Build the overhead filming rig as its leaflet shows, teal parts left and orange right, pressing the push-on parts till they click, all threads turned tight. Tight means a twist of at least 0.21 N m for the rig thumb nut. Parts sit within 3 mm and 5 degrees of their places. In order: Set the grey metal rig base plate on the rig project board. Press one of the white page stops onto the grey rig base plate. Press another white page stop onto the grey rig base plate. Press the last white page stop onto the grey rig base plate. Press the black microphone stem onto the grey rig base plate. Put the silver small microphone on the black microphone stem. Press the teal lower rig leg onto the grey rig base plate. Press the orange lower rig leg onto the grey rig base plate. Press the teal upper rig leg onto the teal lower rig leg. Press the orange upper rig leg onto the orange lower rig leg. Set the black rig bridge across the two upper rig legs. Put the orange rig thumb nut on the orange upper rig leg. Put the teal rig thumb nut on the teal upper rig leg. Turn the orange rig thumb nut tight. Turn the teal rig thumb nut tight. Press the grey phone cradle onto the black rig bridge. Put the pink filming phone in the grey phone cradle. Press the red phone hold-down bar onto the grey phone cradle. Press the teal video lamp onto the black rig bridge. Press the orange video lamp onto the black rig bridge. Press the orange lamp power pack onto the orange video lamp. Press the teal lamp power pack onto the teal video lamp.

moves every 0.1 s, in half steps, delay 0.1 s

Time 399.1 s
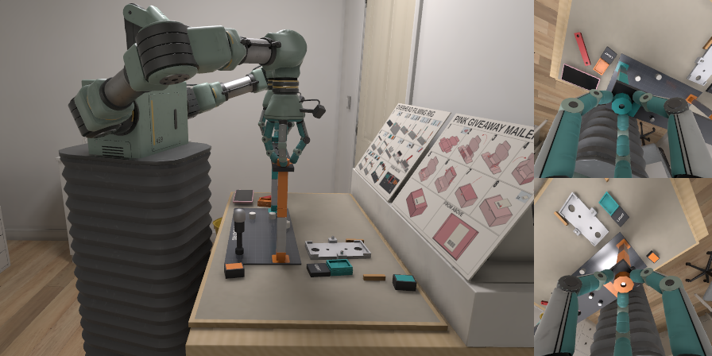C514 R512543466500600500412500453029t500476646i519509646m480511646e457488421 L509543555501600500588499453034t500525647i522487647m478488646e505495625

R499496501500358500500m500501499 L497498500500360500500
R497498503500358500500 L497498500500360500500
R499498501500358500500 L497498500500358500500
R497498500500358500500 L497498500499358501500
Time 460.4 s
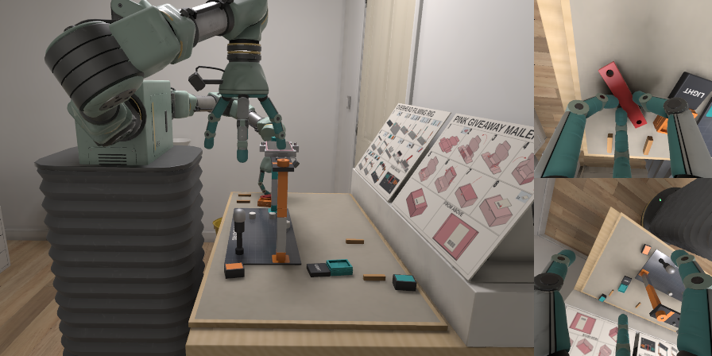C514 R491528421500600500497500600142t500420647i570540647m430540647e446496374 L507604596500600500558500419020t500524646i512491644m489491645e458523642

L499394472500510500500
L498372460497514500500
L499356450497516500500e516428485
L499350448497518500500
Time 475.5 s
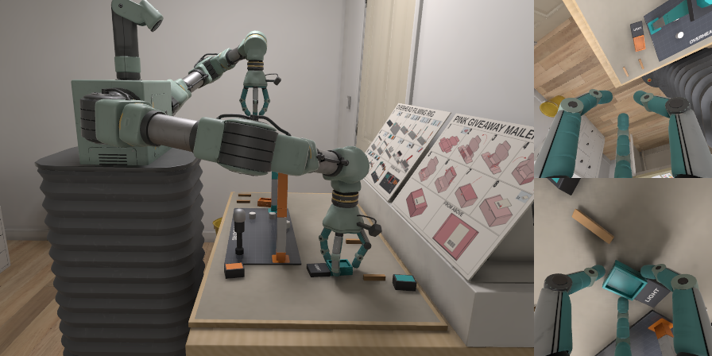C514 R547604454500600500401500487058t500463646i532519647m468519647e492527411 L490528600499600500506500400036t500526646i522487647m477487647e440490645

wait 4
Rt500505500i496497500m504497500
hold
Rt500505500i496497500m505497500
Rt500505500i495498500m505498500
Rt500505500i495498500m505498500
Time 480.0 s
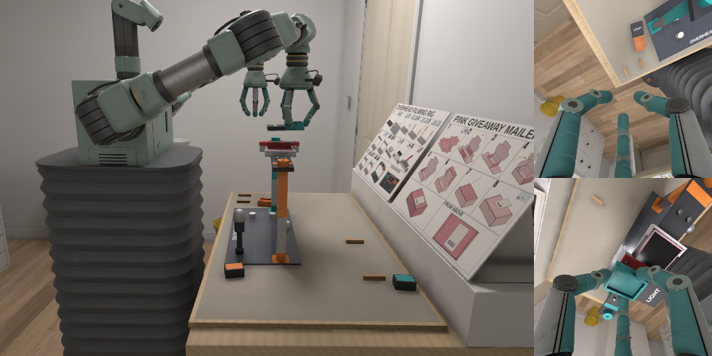C514 R520527518500600500400500496042t500472645i526515646m475515646e494478450 L490528600499600500506500400036t500526646i522487647m477487647e440490645

R444532617501502501500e508532603
R454536594
R470534562
R483526533
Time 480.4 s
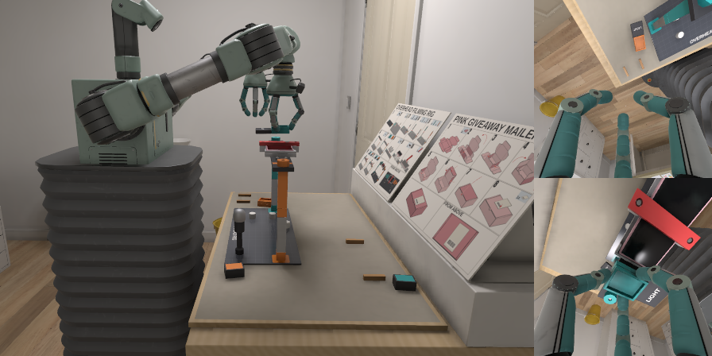C514 R512533537500600500400500497042t500472645i526515646m475515646e495482467 L490528600499600500506500400036t500526646i522487647m477487647e440489645

R491516513
hold
hold
hold
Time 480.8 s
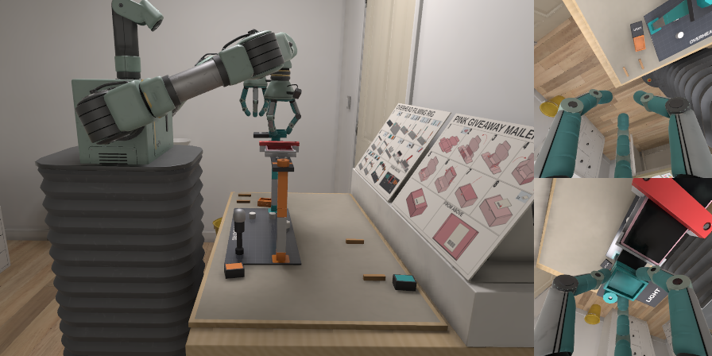C514 R510536540500600501400500497042t500472645i526515646m475515646e496485471 L490528600499600500506500400036t500526646i522487647m477487647e440489645

hold
R497502497
R497508497501502501500t500511496i479492491
R497514497
R497514497
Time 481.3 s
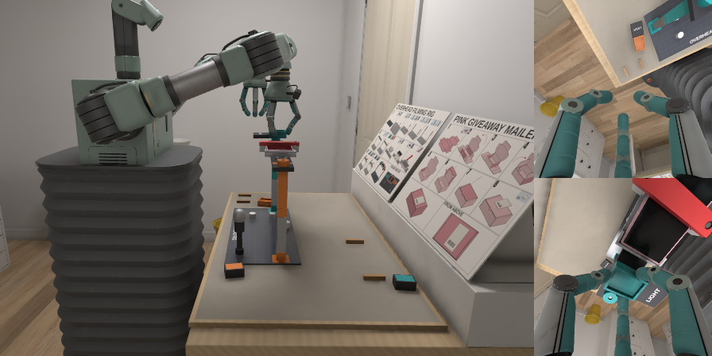C514 R510537540500600501400500497042t500472645i526515646m475515646e496486471 L490528600499600500506500400036t500526646i522487647m477487647e440489645

R497514497
R497512497
R497512497
R497512497m521492491
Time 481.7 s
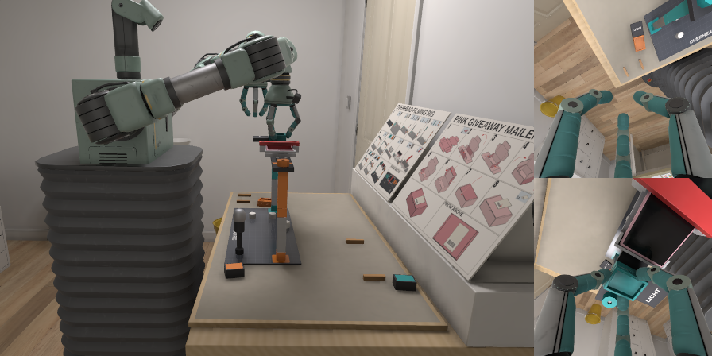C514 R510539540499600501400499498042t500472645i526515646m475515646e497488470 L490528600499600500506500400036t500526646i522487647m477487647e440489645

hold
hold
hold
hold
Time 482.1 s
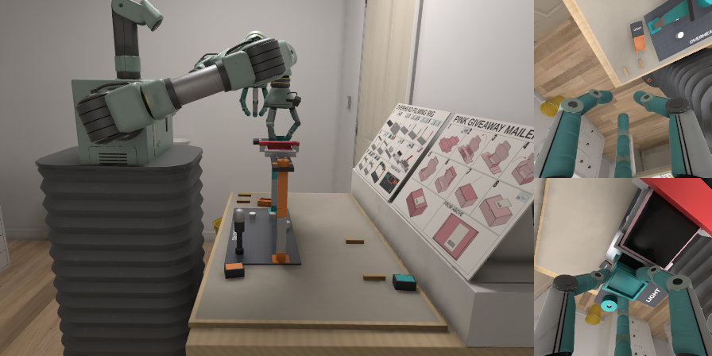C514 R510541540499600501400499498042t500473645i526515646m475515646e497489470 L490528600499600500506500400036t500526646i522487647m477487647e440489645

hold
R497504497t500519492i469486484m531486484
R497510497t500528486i460481474m540480473
R497516497t500528485i460480472m540480472
R497520497m540480472
R496524496t500526486i460481473
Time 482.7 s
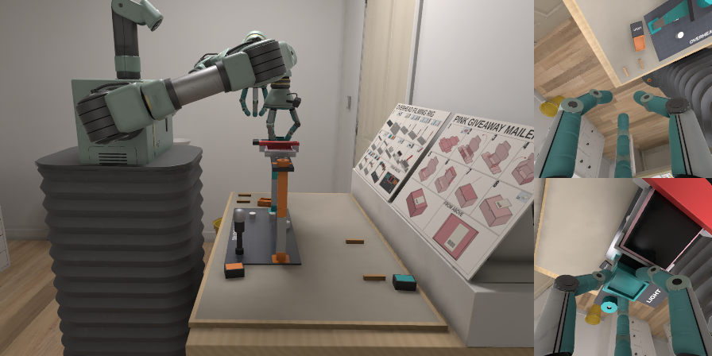C514 R510542540499600502400499498040t500475645i525515645m475515646e497489470 L490528600499600500506500400036t500526646i522487647m477487647e440489645

R497530497
R497536497t500527485i462478474m538478473
R497540497
hold
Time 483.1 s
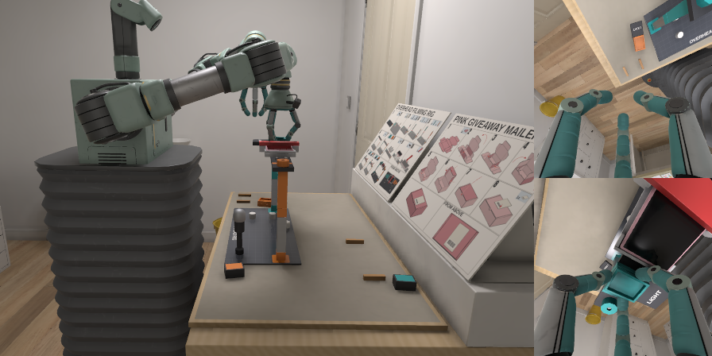C514 R510543540500600502400500498039t500475644i525513645m475513645e498490470 L489528600499600500506500400036t500526646i522487647m477487647e440489645

Rt500526487i463482476m538483475
R494524497
R494516497
R494506497
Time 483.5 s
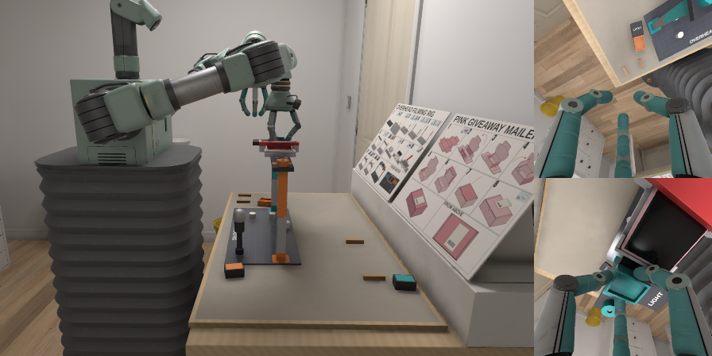C514 R511543540500600501400500499037t500476643i525511644m474509644e497490471 L489528600499600500506500400036t500526646i522487647m477487647e440489645

R491498498501498501500
R491496498
hold
hold
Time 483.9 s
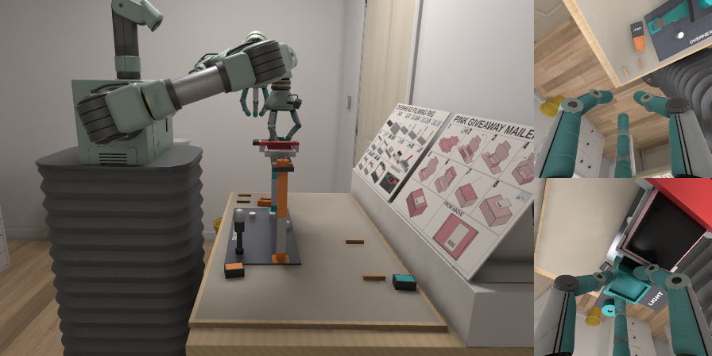C514 R511543540500600501400500498036t500477643i526510644m475509644e497489470 L490528600499600500506500400036t500526646i522487647m477487647e440489645

L494496497
hold
Rt500524487i462485476m538485476
R491500498t500513495i479492491m521492491 L497504494t500508500i507496499m493496499
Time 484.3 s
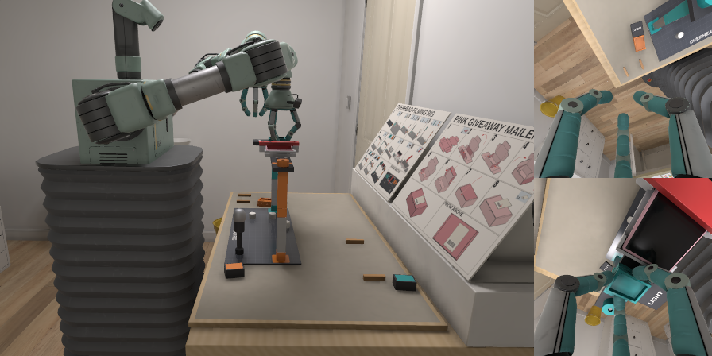C514 R511543540500600501400500498035t500477643i525509644m475508644e497489470 L490528600499600500506500400036t500526646i522487647m477487647e440489645

R494500497500500500500t500501500i499500500m501500500 L500516489499498499500t500512500i510494499m490494499
R494498497t500499500i501500500m499501500 L505542480497494500500t500510500i509495500
R497498497t500498500i502501500m498501500 L510570468496490499500
R499498499t500498499m499501499 L515596460494488500500
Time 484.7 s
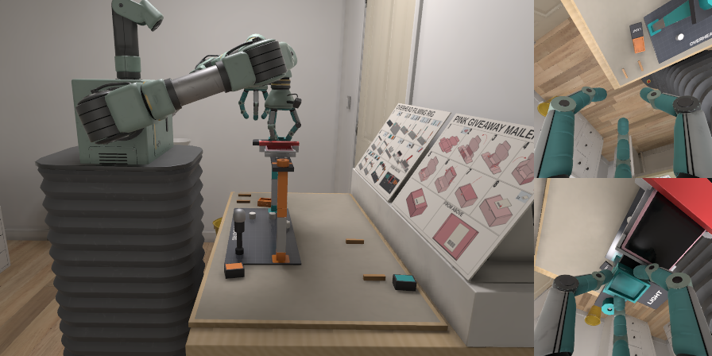C514 R511543540500600501400500498040t500474644i527510645m472509645e497489470 L490532598500600499508499400057t500537646i531482646m469482646e441491645

Ri501501500 L518614451492486500500
R499492499 L519622450492486500500
R497482497 L519626447492486500500e539548496
R495466487i500501500 L519626447490484499500
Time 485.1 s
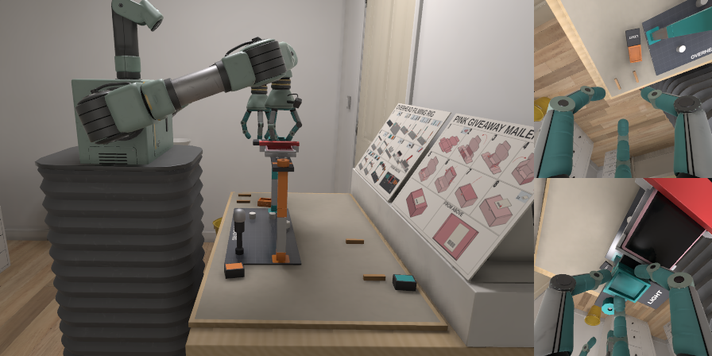C514 R511542540500600501400500498042t500473643i529511645m472510644e497489471 L494551591499600495516496401059t500537646i532482647m467482646e446498645

R493452472 L518626446490484499500
R489446441t500498501i500502500m499502501 L518628446490484499500
R484448409t500496502i501503501m499505502 L519628447492484500500
R479456378t500495502i501504501m499506502 L516622450492486500500
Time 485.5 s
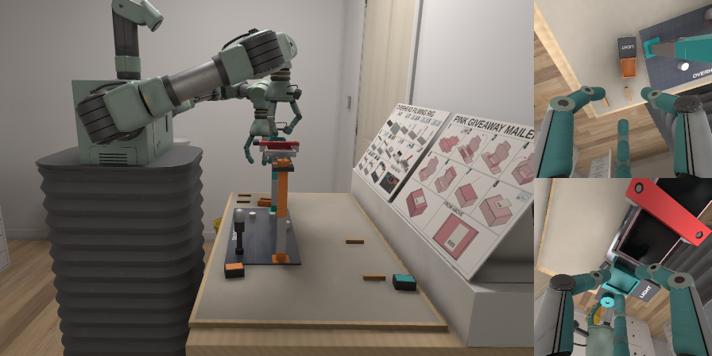C514 R510535535500600501400500498044t500472644i529512645m472511644e496485467 L497572582500600490524491403059t500537646i532482647m467482646e454507644

R477464359t500495502i501504502 L515612457493488499500
R473470350m499503501 L511592467494492497500
R471476345 L505566480
R471482345i500501500 L500538489499496499500
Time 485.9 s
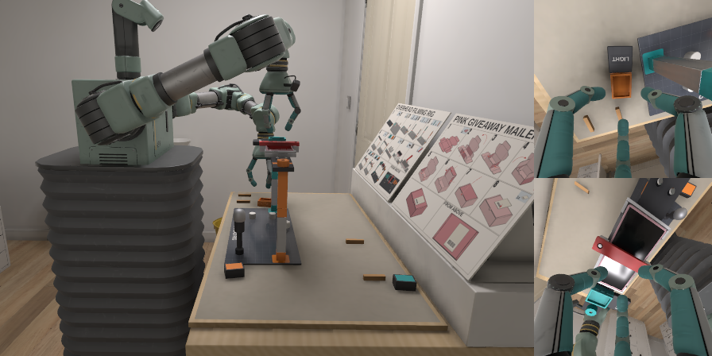C514 R507530513500600502400500498051t500466646i530516647m471516646e495481446 L500591575500599487530487406059t500537646i532482647m467482646e461516640

R471488345e462508359 L498518496
R471492345m500501500e453512362
R472496344e442516362 L499500499500500500500
R474498343e431516366
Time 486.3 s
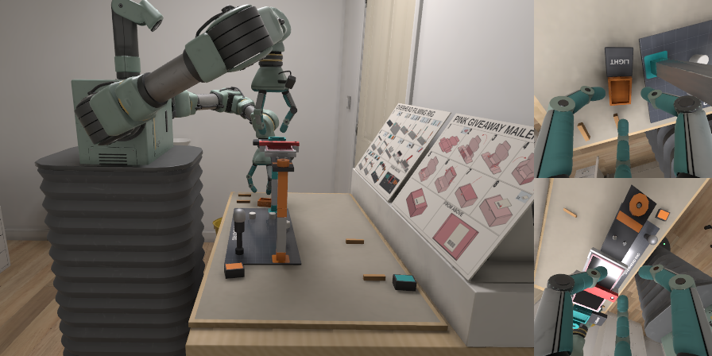C514 R502528488500600502400500498052t500466646i530517647m471517647e488481422 L500594575501599486532487406059t500537646i532482647m467481646e462519640

R471500343497500500500
R471498343
R471498345
R472498344
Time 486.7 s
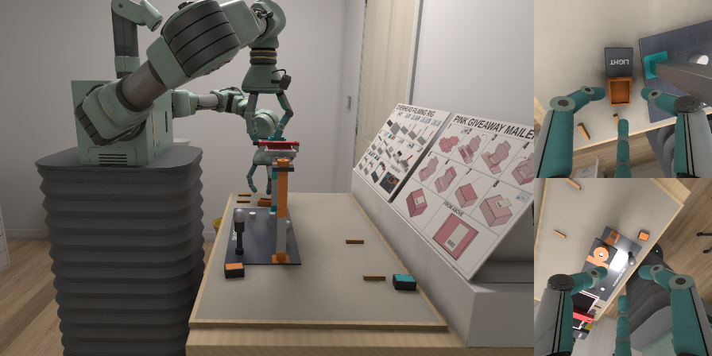C514 R498528462500600501400500498052t500466646i530517647m471517647e475484400 L500594575500599486531487406059t500537646i532482647m467481646e462519640

R472498344
R473498350
R474498357
R478498376
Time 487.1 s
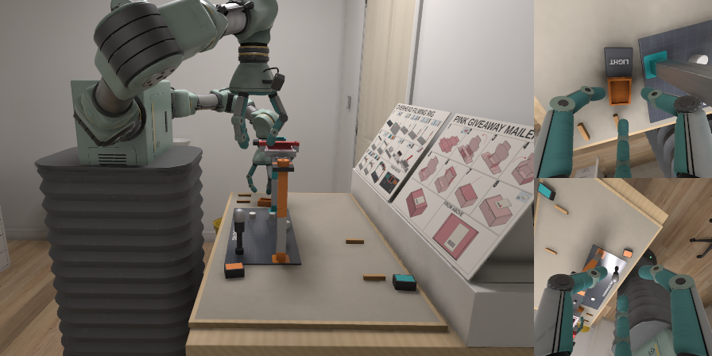C514 R494528437500600501400500498052t500466646i530517647m471517647e458488382 L500594575501599486531487406059t500537646i532482647m467482646e462519640

R482498404
R488498440
R492498471
hold
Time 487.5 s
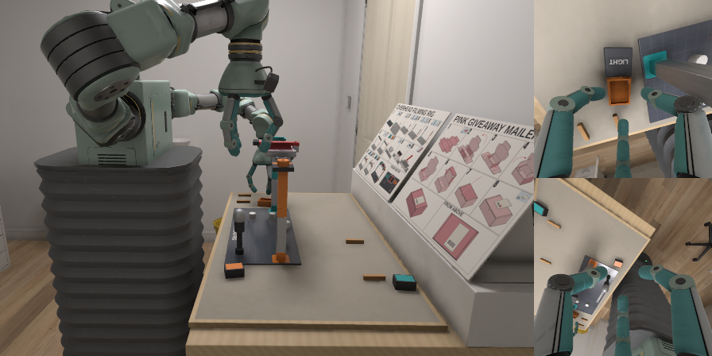C514 R492528421500600501400500498052t500466646i530517647m471517647e445493374 L500594574501599486531487406059t500537646i532482647m467481646e462519640

hold
hold
hold
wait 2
R499498501 L497498503
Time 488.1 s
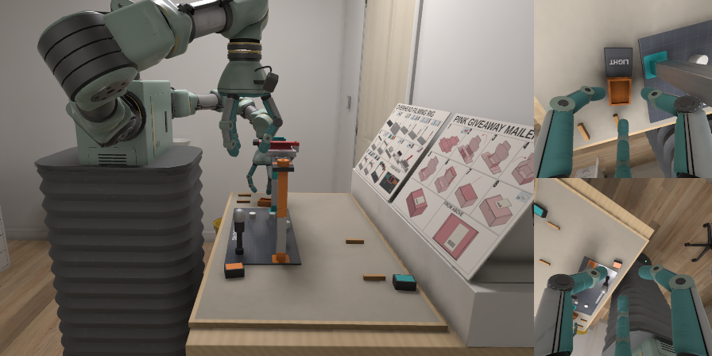C514 R491528421500600500400500498052t500466646i530517647m471517647e444493374 L500594575500599486531487406059t500537646i532482647m467482646e462519640

hold
hold
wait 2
L497502500
L497510500
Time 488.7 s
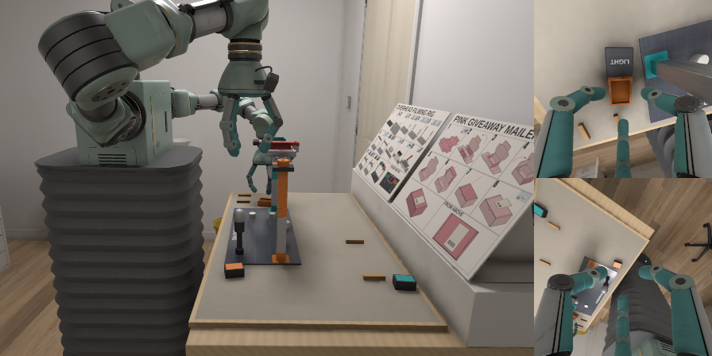C514 R492528421500600500400500498052t500466646i530517647m471517647e444493374 L500594575500599486531487406059t500537646i532482647m467481646e462519640

L499520501
L500530500e511508494
L500538500
L499540501
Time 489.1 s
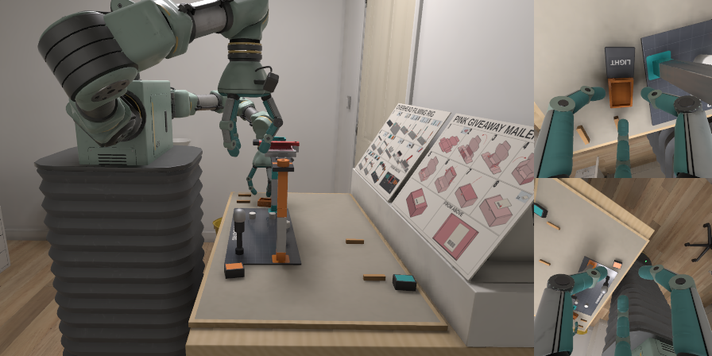C514 R492528421500600500400500498052t500466646i530517647m471517647e444493374 L500597575500599486531487406059t500537646i532482647m467482646e462520640

L499532501
L499522501
L497512500
hold
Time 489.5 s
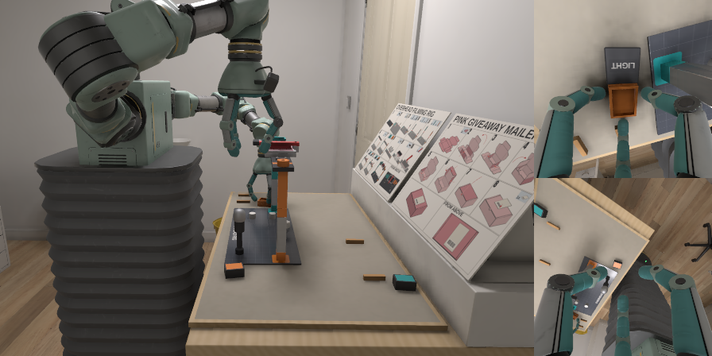C514 R492528421500600500400500498052t500466646i530517647m471517647e444493374 L501603575500599486531487406059t500537646i532482647m467482646e463523639

hold
hold
hold
Lt500495500i496503500m504502500
hold
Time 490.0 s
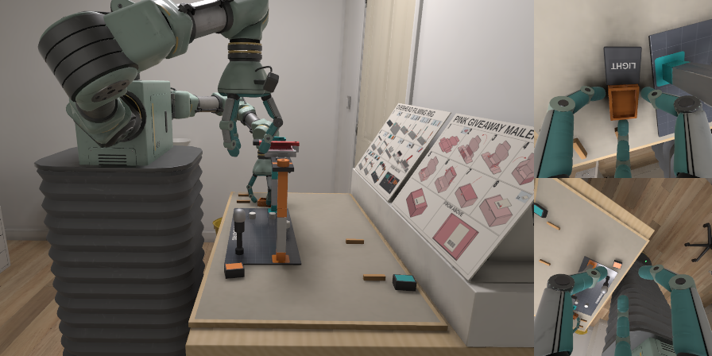C514 R492528421500600500400500498052t500466646i530517647m471517647e444493374 L500604575500599486531487406059t500537646i532482647m467482646e463523639

Li496502500
Lt500495500i495502500m504502500
Li495502500m504502500
Lt500501500i500501500
